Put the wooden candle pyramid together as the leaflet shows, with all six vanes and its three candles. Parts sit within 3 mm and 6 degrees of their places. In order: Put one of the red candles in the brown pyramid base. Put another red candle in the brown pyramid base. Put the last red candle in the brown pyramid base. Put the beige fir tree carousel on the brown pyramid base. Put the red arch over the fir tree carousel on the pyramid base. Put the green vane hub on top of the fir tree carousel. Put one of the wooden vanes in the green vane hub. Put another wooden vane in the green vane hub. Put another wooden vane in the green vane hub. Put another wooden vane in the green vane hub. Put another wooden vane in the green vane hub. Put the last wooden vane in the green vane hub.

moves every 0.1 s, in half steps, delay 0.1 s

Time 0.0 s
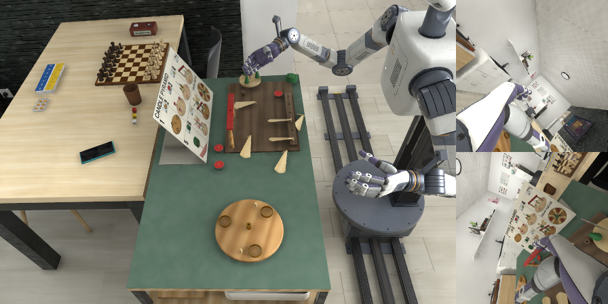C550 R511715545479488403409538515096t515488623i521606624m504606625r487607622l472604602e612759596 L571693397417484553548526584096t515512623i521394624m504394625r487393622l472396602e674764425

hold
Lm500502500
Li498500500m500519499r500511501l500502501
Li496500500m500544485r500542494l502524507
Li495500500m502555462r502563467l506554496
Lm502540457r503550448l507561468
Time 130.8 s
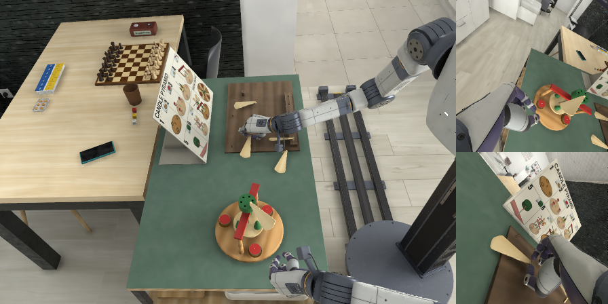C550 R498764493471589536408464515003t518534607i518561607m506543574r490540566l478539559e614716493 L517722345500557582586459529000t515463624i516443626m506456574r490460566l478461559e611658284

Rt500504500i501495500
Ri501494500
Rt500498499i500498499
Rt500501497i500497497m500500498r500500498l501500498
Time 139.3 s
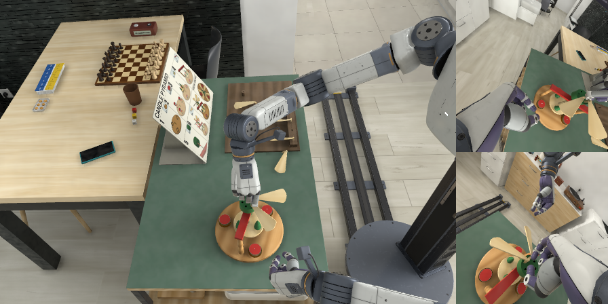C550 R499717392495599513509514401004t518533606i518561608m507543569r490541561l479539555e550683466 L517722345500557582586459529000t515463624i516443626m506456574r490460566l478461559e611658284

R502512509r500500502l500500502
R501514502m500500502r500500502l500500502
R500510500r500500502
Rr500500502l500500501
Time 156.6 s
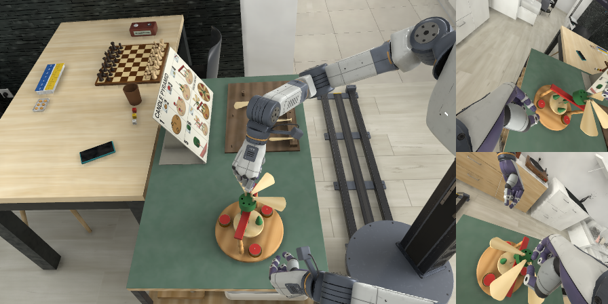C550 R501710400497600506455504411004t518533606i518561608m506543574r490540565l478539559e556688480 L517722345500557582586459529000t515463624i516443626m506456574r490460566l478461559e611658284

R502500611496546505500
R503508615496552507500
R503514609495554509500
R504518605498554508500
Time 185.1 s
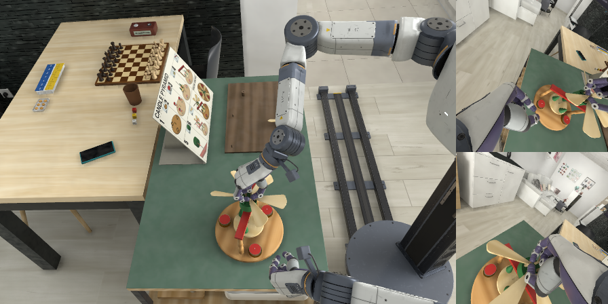C550 R497720389494599486404490475000t518536606i520553608m507544565r490542558l478541553e541645479 L517722345500557582586459529000t515463624i516443626m506456574r490460566l478461559e611658284

R499500502498468499500
R501500502500468500500
R501502502500468500500
R499498502500480500500
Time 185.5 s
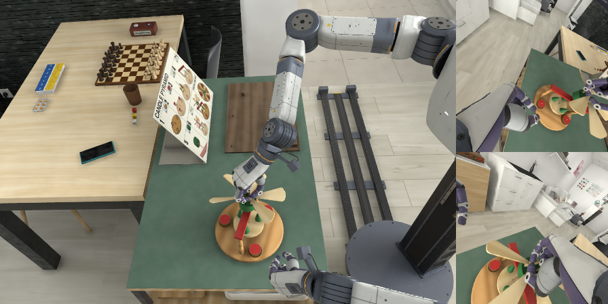C550 R497720389497599485412490453000t518536606i520553608m507544565r490542558l478541553e542643482 L517722345500557582587459529000t515463624i516443626m506456574r490460566l478461559e611658284

hold
hold
R500500500498500499500
hold
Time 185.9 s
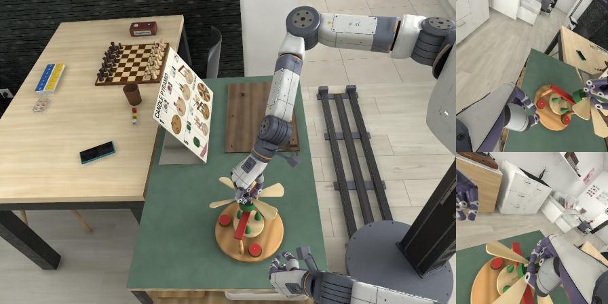C550 R497720390499599485417490445000t518536606i520553608m507544565r490542558l478541553e542642483 L517722345500557582586459529000t515463624i516443626m506456574r490460566l478461559e611658284

hold
hold
hold
Rt501503499i500497498
R500498500t500501500i500499500
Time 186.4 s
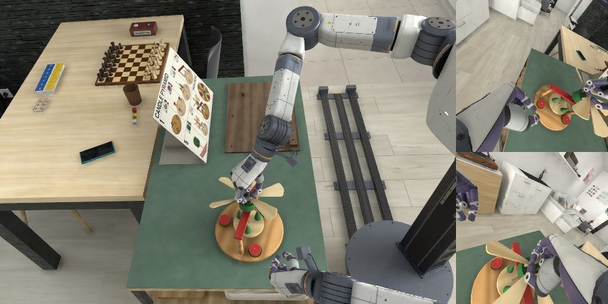C550 R497720390499599484417490445000t518536606i520553608m507544565r490542558l478541553e543642484 L517722345500557582586459529000t515463624i516443626m506456574r490460566l478461559e611658284

Rt500499500i500501500
R502498501502498501500t500496500i500503500
R502492501509492496500t500495501i500504500e494468484 Le498500499
R504484501519484493500t500496500
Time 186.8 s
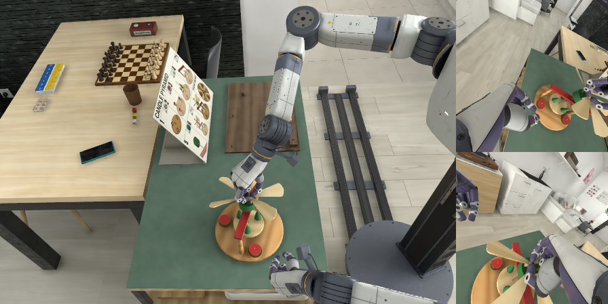C550 R497719390499599484417490445000t518535607i520555608m507544565r490542558l478541553e543641484 L517722345500557582586459529000t515463624i516443626m506456574r490460566l478461559e611658284

R508484502522480489500t500500499i500504500m500500502r500500502l500500502
R515492504522482489500t500501499i499503499m500499506
R515502506517486492500i499502500m500500506r500497504l501497503
R509510505510492494500t500501500i499501500m500500506r500498504l501498503
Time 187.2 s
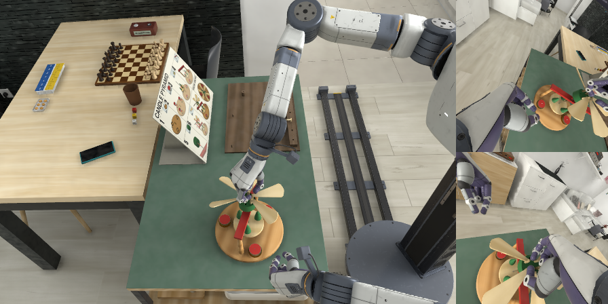C550 R499717391506600499425504434004t518533606i519560608m507544567r490542559l478541554e541632478 L517722345500557582587459529000t515463624i516443626m506456574r490460566l478461559e611658283

R503514503505496497500m500500504l500499504
R502514501r500500502
R501510498r500500502l500500502
Rr500500502
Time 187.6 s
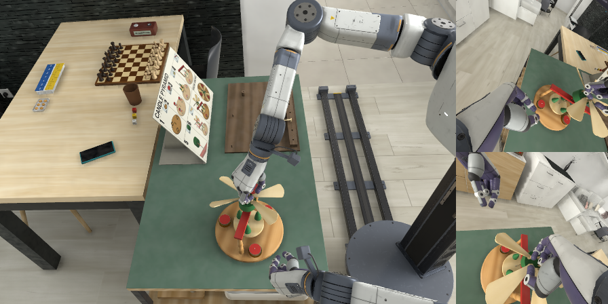C550 R501719392509600504428509431004t518533606i518561608m507544573r490540563l478539558e541632476 L517722345500557582586459529000t515463624i516443626m506456574r490460566l478461559e611658284

hold
R499502502
hold
hold
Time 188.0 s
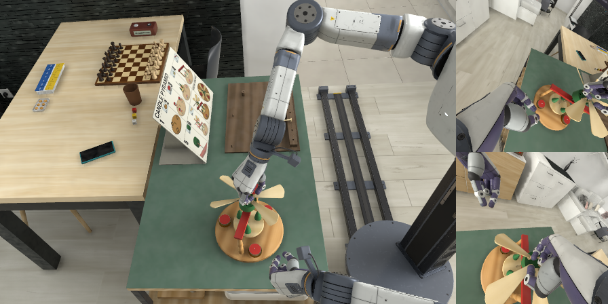C550 R501720392509600504428509431003t518533606i518560607m507543573r490540565l478539559e541632476 L517722345500557582587459529000t515463624i516443626m506456574r490460566l478461559e611658284

R499478502i499501501
R501456504500502500500
R506448516499510502500e512464524
R513456537501518502500r500500501
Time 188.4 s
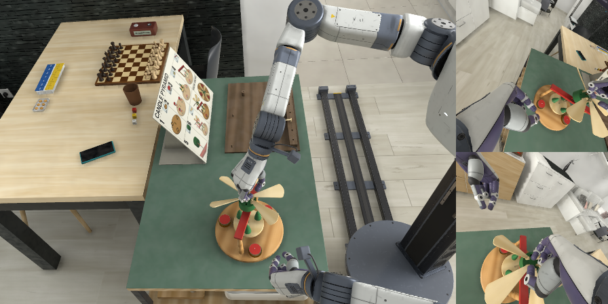C550 R501715392509600504428509432004t518534606i518561608m507544573r490540565l478539559e541630477 L517722345500557582586459529000t515463624i516443626m506456574r490460566l478461559e611658284

R521472564501528502500m499500501
R530486587502538501500e532504580
R533500603503544503500e536522585
R535512612505550504500
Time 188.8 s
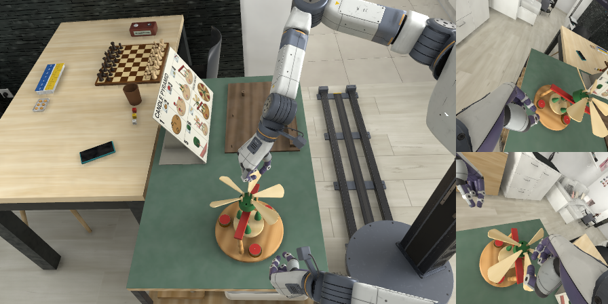C550 R505708405508600503415508448004t518534606i518561608m506543574r490540566l478539559e546626490 L517722345499557582586459529000t515463624i516443626m506456574r490460566l478461559e611658284

R534518607505554504500
R534522601506556502500
R533526597506554502500
R532530594506554502500e533530545
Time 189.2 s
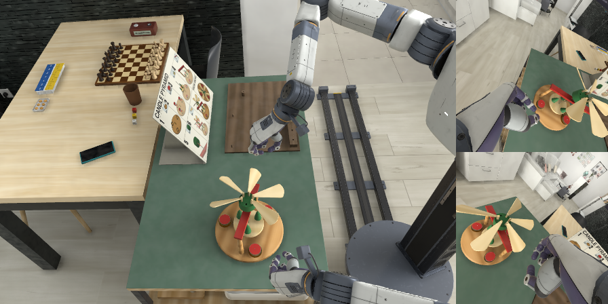C550 R512711428506600503401507485004t518534606i518561608m506543574r490540566l478539559e555632506 L517722345499557582587459529000t515463624i516443626m506456574r490460566l478461559e611658284

R530530592506556500500e529528537
R530530592509556498500
R529532589509554498500
R530534587507556498500
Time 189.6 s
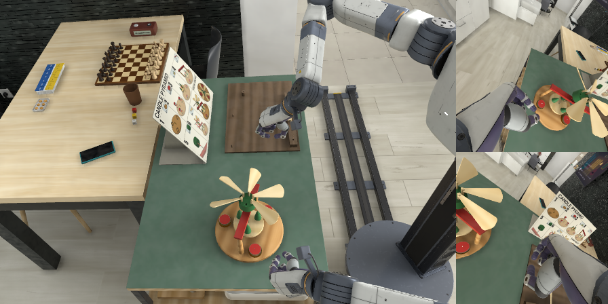C550 R519717449507600505404506527004t518534606i518561608m506543574r490540566l478539559e562637514 L517722345500557582587459529000t515463624i516443626m506456574r490460566l478461559e611658284

R530536585507556498500
R530538587507554498500
R530540587507554498500
R529540589507556498500
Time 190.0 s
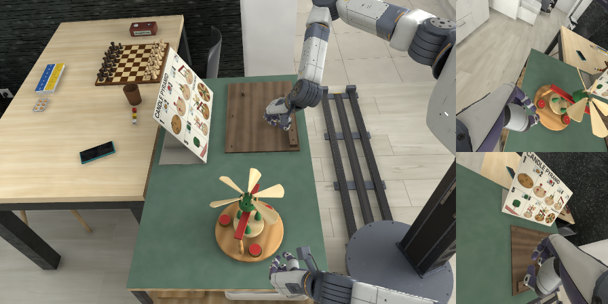C550 R526725468510599505423505563004t518534606i518561608m506543574r490540566l478539559e567641520 L517722345500557582586459529000t515463624i516443626m506456574r490460566l478461559e611658284

R531544590507556496500
R533548590505554495500
R532552592504554495500
R534558593504552495500
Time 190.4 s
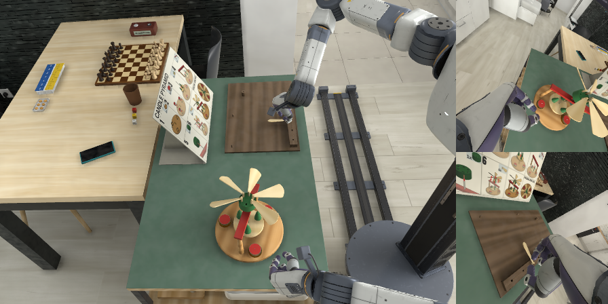C550 R532735487515599504456503590004t518534606i518561608m506543574r490540566l478539559e573644524 L517722345500557582586459529000t515463624i516443626m506456574r490460566l478461559e611658284

R535566589504548495500
R532570580503544497500
R526564557503534497500
R519554535502524499500
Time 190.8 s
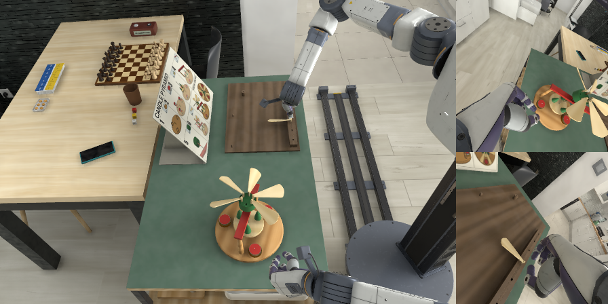C550 R540749506519598500492502600004t518534606i518561608m506543574r490540566l478539559e576647526 L517722345499557582586459529000t515463624i516443626m506456574r490460566l478461559e611658284

R510532515
R503510505500504500500
hold
hold
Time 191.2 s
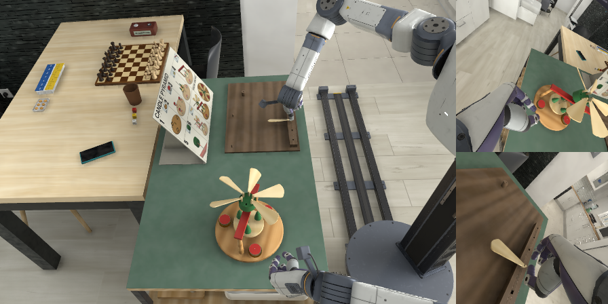C550 R543756511520598499503501600004t518534606i518561608m506543574r490540566l478539559e574649524 L517722345500557582586459529000t515463624i516443626m506456574r490460566l478461559e611658284

R502516499
R505532497501500498500
R507534498
R506526500
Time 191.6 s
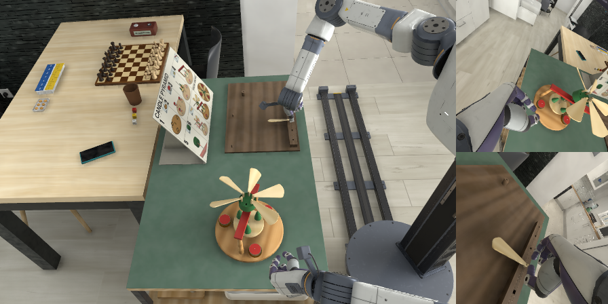C550 R543760511520598499503501600004t518534606i518561608m506543574r490540566l478539559e572650523 L517722345500557582586459529000t515463624i516443626m506456574r490460566l478461559e611658284

R504514501
R502504501
hold
hold
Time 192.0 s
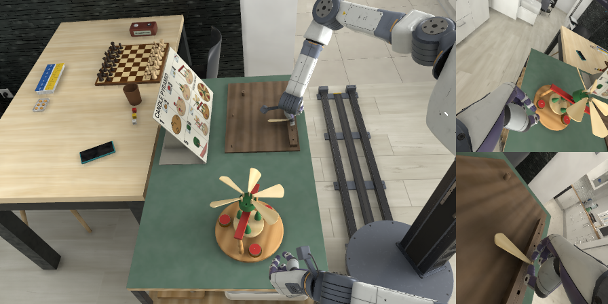C550 R544763511520598499503501600004t518534606i518561608m506543574r490540566l478539559e571652522 L517722345500557582587459529000t515463624i516443626m506456574r490460566l478461559e611658284

R498500499
R498500501
hold
hold
Rt500504500i501494499
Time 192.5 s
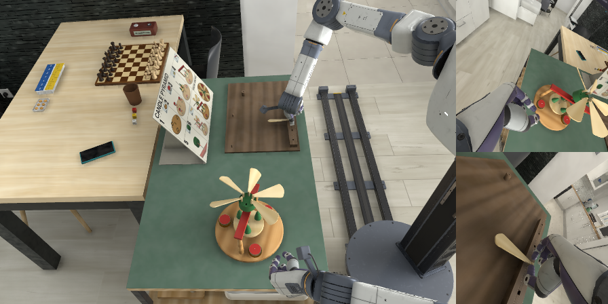C550 R544763511520598499503501600004t518534606i518561608m506543574r490540566l478539559e571652522 L517722345500557582586459529000t515463624i516443626m506456574r490460566l478461559e611658284

hold
Ri501495500
Rt500498500i500495500
Rt500497500i500495500
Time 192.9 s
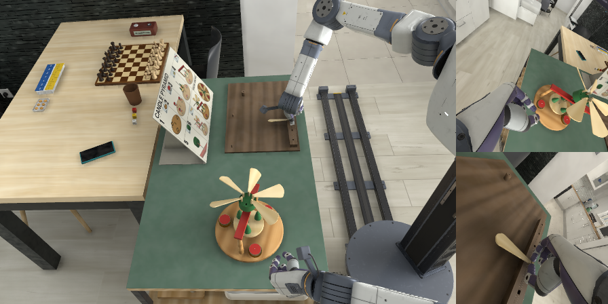C550 R544763511520598499503501600000t518536606i519556608m506543574r490540566l478539559e571652522 L517722345500557582586459529000t515463624i516443626m506456574r490460566l478461559e611658284

R500502500t500499499i500499499
Rt500502499i500499499m500500498r500500498l501500499
Rm500500497r500500497l501501498
Ri500498499r500500497l501500497
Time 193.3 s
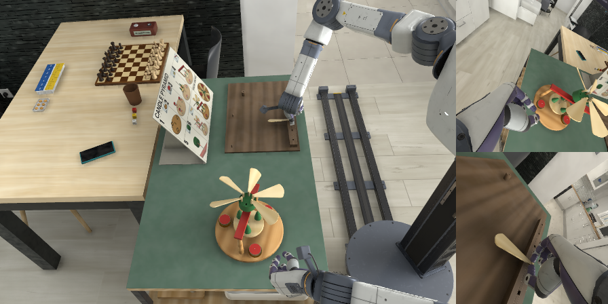C550 R544763511520598499503501600000t518535606i519554608m506543573r490540565l479539559e571652521 L517722345500557582586459529000t515463624i516443626m506456574r490460566l478461559e611658284

Rt500502500m500500497r500500497l500500498
Rm500500497r500501498l500501498
R500498500t500502499r500501498
R498482499m500500498l500501499
R498464499500498500500t500503499i500497499r500501498l500500499
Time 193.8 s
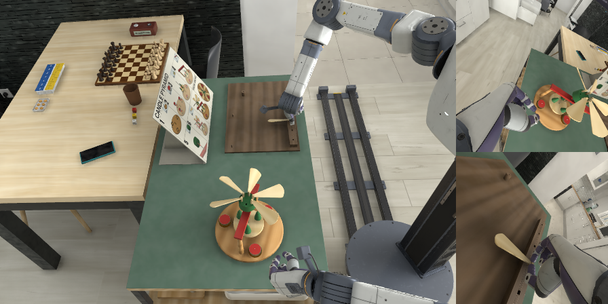C550 R544763511520598499503501600000t517535606i519554608m506544569r490541562l479540555e571652522 L517722345500557582586459529000t515463624i516443626m506456574r490460566l478461559e611658284

R497446497500496500500
R496432493500492500500m500500499
R491414481502486501500i501496498
R483402466501480502500t501503499m500501499r500500499l500500499
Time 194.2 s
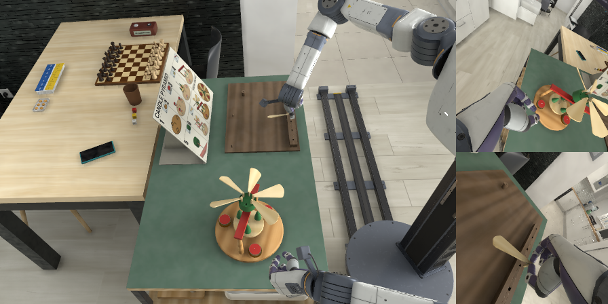C550 R543752510520598499500501600000t517536606i519554608m506544568r490542560l478540554e577648526 L517722345500557582587459529000t515463624i516443626m506456574r490460566l478461559e611658284

R475402447501476502500t501504499m500501498
R471408432502474501500r500501498l500501498
R466420420500472500500m500500498
R463430411499470502500
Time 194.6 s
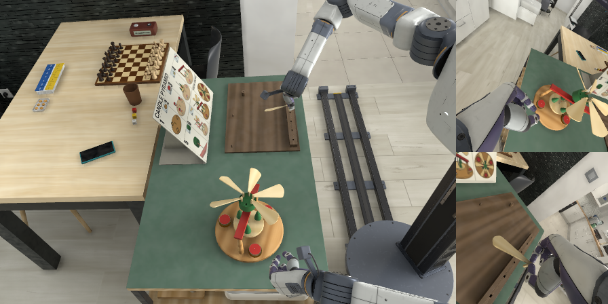C550 R538731500518598503483500599000t518536606i519553608m506545566r490542559l478541553e580644529 L517722345500557582587459529000t515463624i516443626m506456574r490460566l478461559e611658284

R461438404501468502500
R461448402501470502500
R460456397499468502500e434486448
R459462395499466502500e432482439
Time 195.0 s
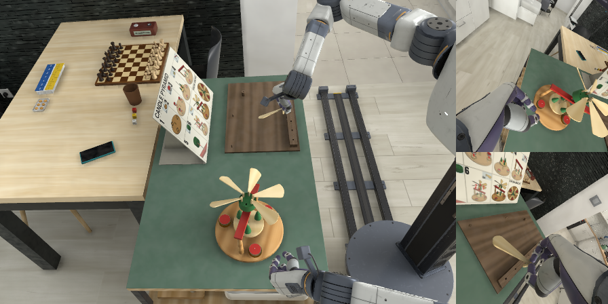C550 R530717479515599508461499592000t518537606i519554608m506544565r490542558l478541552e569643521 L517722345500557582586459529000t515463624i516443626m506456574r490460566l478461559e611658284

R459466395499466502500
R459470395499466502500
R459474395499468504500
R458478391497466503500
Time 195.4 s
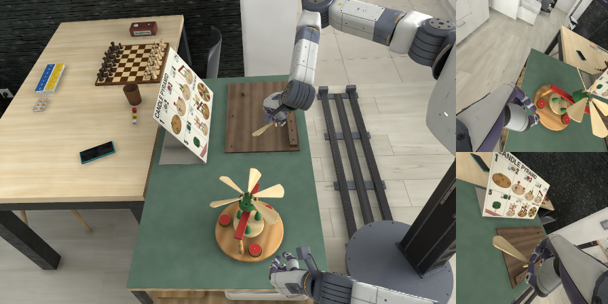C550 R521710457512599511439498579000t518537606i519554608m506544565r490542558l478541552e555640507 L517722345500557582586459529000t515463624i516443626m506456574r490460566l478461559e611658284

R458484391497466503500e455488423
R456486390497468503500e458482420
R457490392499470504500
R458494391497468503500
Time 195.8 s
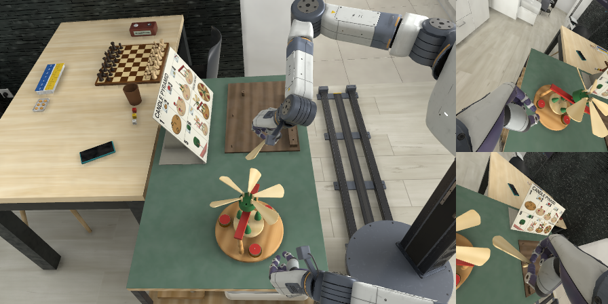C550 R511706433506599512421498562000t518537606i519554608m506544565r490542558l478541552e545638490 L517722345500557582586459529000t515463624i516443626m506456574r490460566l478461559e611658284

R460502391498470501500
R458506391498472501500
R458514391497474503500e483504412
R460522397497478503500
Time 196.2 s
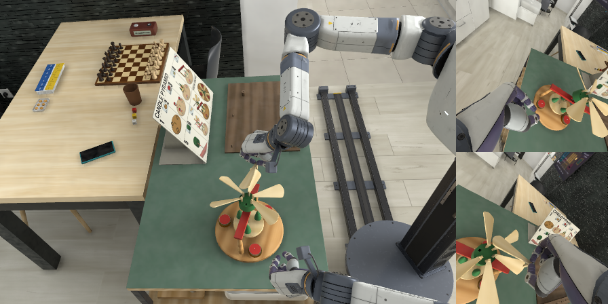C550 R502705408503599512409497542000t518537606i519554608m506544565r490542558l478541552e539638471 L517722345500557582586459529000t515463624i516443626m506456574r490460566l478461559e611657284

R468530420498482501500
R478536444498486501500
R489540472
R494538492499498502500
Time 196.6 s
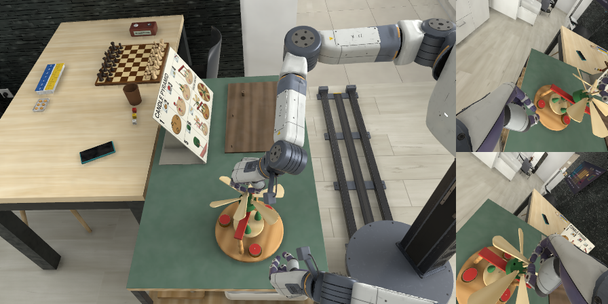C550 R495711390500599512404497529000t518537606i519554608m506544565r490542558l478541552e538642456 L517722345500557582586459529000t515463624i516443626m506456574r490460566l478461559e611658283

R498524499499498502500
hold
hold
hold
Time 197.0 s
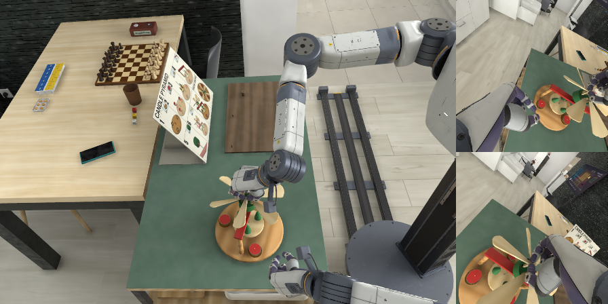C550 R494717389499599511404496528000t518537606i519554608m506544565r490542558l478541552e538645454 L517722345500557582586459529000t515463624i516443626m506456574r490460566l478461559e611658283

R501502502492502508500
R503504505486504513500t501503499i501495497
R503504503489504509500
hold
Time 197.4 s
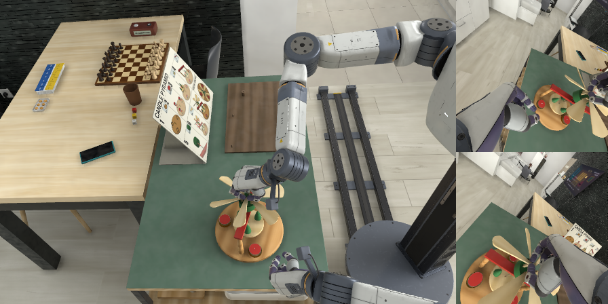C550 R495717389494600506405493529000t518537606i519553608m506544565r490542558l478541552e538646457 L517722345500557582586459529000t515463624i516443626m506456574r490460566l478461559e611658283

hold
hold
hold
R499500502
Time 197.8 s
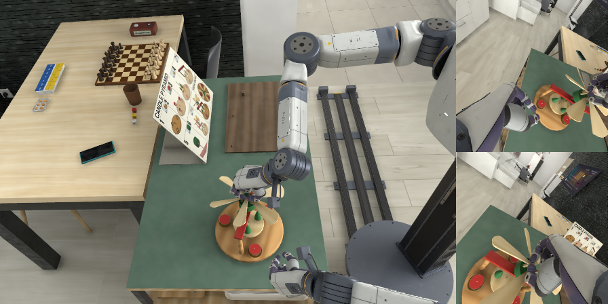C550 R495717389493600504405492530000t518536606i519553608m506544565r490542558l478541552e538646458 L517722345500557582586459529000t515463624i516443626m506456574r490460566l478461559e611658283

R497500503
hold
hold
hold
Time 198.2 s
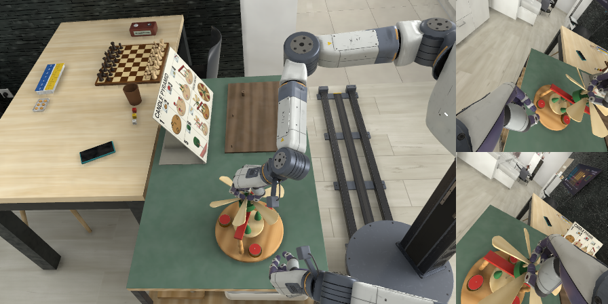C550 R494717389493600504405492530000t518536606i519553608m506544565r490542558l478541552e538646458 L517722345500557582586459529000t515463624i516443626m506456574r490460566l478461559e611658283

R500502500
R500504500
hold
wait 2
R500506500
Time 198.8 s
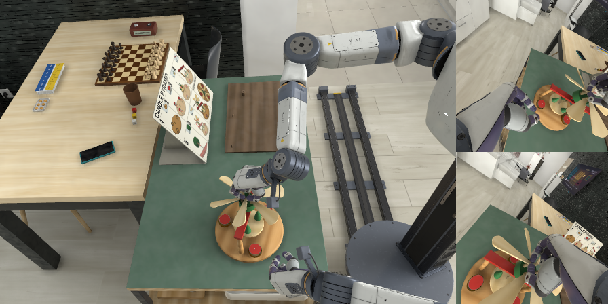C550 R494718389493600504405492530000t518536606i519553608m506544565r490542558l478541552e538646458 L517722345500557582586459529000t515463624i516443626m506456574r490460566l478461559e611658283

R500512500
hold
hold
hold
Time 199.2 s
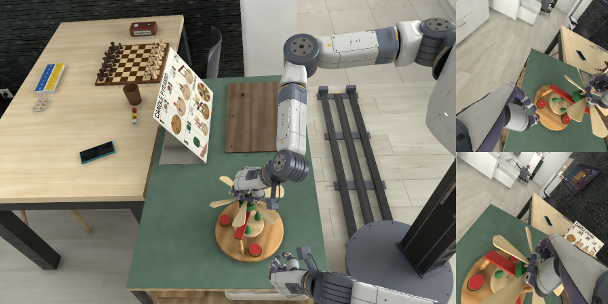C550 R494719389493600504405492530000t518536606i519553608m506544565r490542558l478541552e538647457 L517722345500557582586459529000t515463624i516443626m506456574r490460566l478461559e611658283

hold
Rt500501499i500497498
Rt500500499i500499500
R500498500t500498500i500502500
R500496500t500496502i500505500
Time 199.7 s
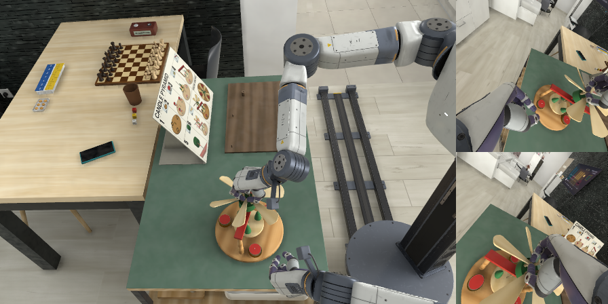C550 R494719389493600504405492530000t518536606i519553608m506544565r490542558l478541552e538647457 L517722345500557582586459529000t515463624i516443626m506456574r490460566l478461559e611658283

R502490499494498492500t500496501e500490508
R504486499486496482500t500498500i499506500m500500502r500499502l500499501e500484523
R509488498485496479500t500501499i499503500m500499505r500499504e501494525
R516496496488498482500m500499507l501498503e502502521
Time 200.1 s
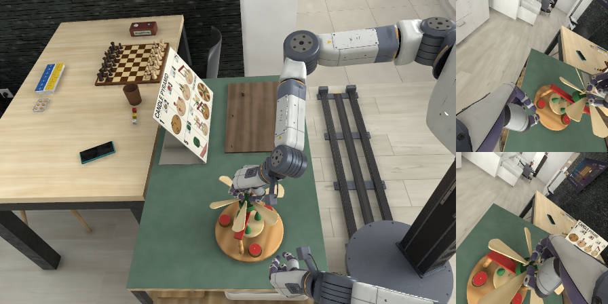C550 R495717389499600499404499529005t518532607i519559608m506544565r490542558l478541552e538645460 L517722345499557582587459529000t515463624i516443626m506456574r490460566l478461559e611658284

R514502496491498487500m500500506r500500504l501498503
R510510494m500500502l501499505
R505512495499500498500m500500502
R502514499m500500502r500500502
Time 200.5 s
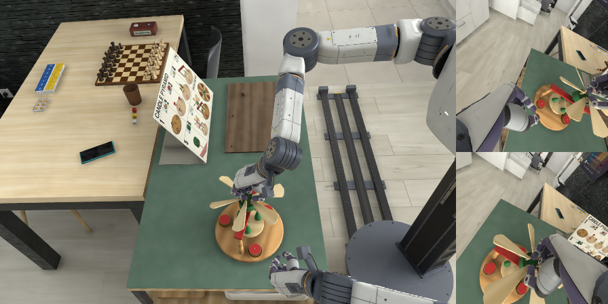C550 R498718388509599493404510527004t518533606i518561608m506544572r490541563l479539556e538646463 L517722345500557582586459529000t515463624i516443626m506456574r490460566l478461559e611658284

Rl500500501
Rr500499501l500500501
Rr500499501
hold
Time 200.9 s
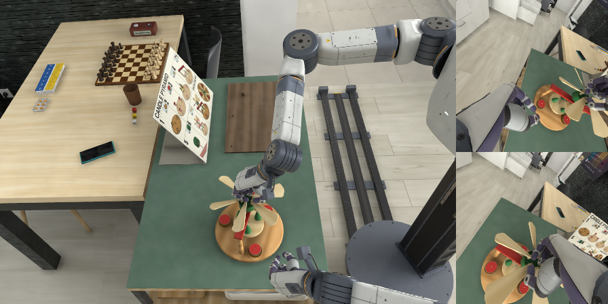C550 R499719387509599493404511528003t518533606i518560608m506543574r490541565l479539559e538647462 L517722345500557582586459529000t515463624i516443626m506456574r490460566l478461559e611658284

hold
hold
Ri499501499
hold
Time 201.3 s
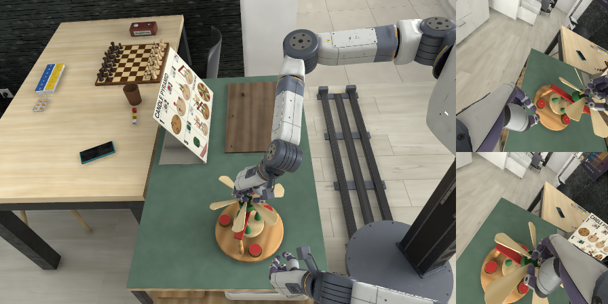C550 R499719387509599493404511528003t518534606i518560608m506543574r490540566l479539559e538647462 L517722345500557582586459529000t515463624i516443626m506456574r490460566l478461559e611658284

hold
hold
hold
R500480500t499491500i499508500 L505496489t500508500i499493500
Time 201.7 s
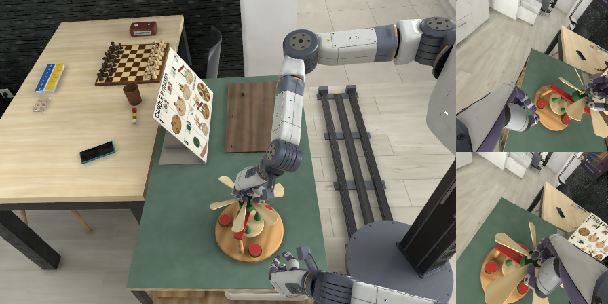C550 R498719387509599493404511528004t518534606i518561607m506543574r490540566l479539559e538647462 L517722345500557582586459529000t515463624i516443626m506456574r490460566l478461559e611658284

R499458502498498499500t497484501i498516501 L510490478t500517500i499483500
R500446515493494502500t498486500i498514500 L514488473t500516500
R501448534486488504500t499491500 L513488475
R499454564479478509500e524482613 L513488477
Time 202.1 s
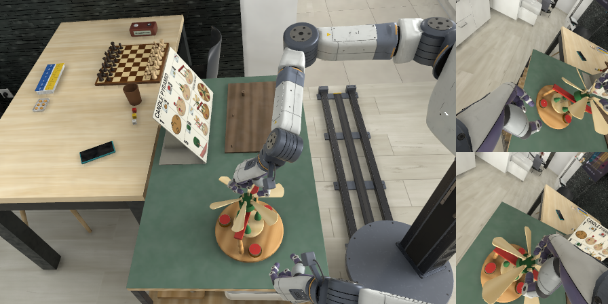C550 R498711389508599490404511524026t515519607i516576608m506543574r490540566l479539559e538644466 L519720341499557582586459529022t515479625i515427626m506456574r490460566l478461559e614657281

R497462591471472508500e546490648 L511488476
R499472601465468507500e567498660 L511486476
R499480601463464506500 L512488479
R500486602462464504500 L508494486
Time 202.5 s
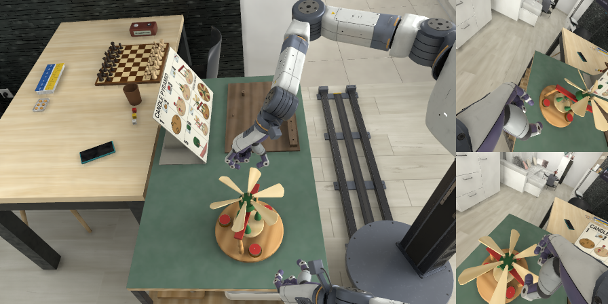C550 R498703408507595470400507501029t516517607i516577607m506543574r490540566l479539559e548642495 L521717335499557582587459529025t515481625i515426626m506456574r490460566l478461559e618656278

R500490604462464502500
R496494595466470501500
R493498583471476498500
R493498575476478497500
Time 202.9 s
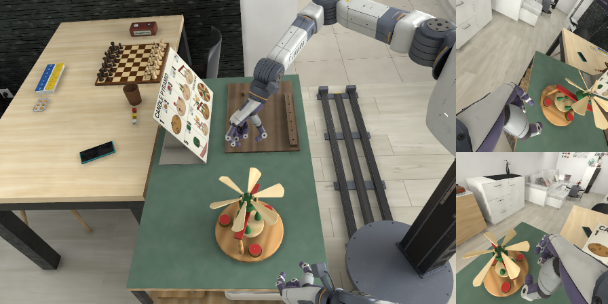C550 R498700428516585449403503475029t516517607i516577607m506543574r490540566l479539559e566644519 L522717334499557582586459529025t515481625i515426626m506456574r490460566l478461559e620656277

R497500570480482498500 L501502498
R499500556484486498500
R500498531
hold
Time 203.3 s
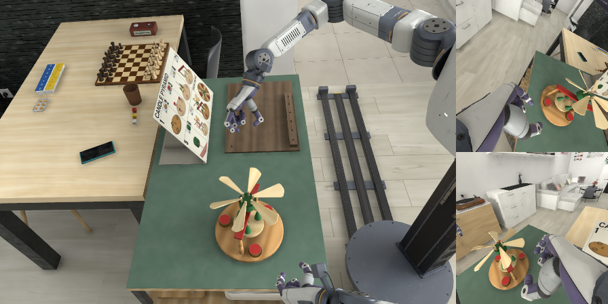C550 R498700441524577440407500463029t516517607i516577607m506543574r490540566l479539559e574646525 L522717334499557582586459529025t515481625i515426626m506456574r490460566l478461559e620656277

hold
R501502498500500500500
hold
hold
